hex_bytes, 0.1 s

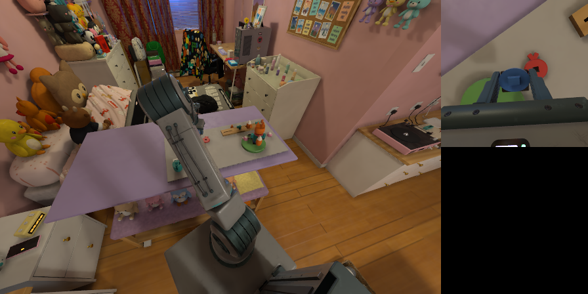R -140 595 679, 7 93 35, 98 0 -20, 45. Camera 681, 0 73 68, 100 0 0

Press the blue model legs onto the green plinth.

7867AB7CC7587FB9CFB83
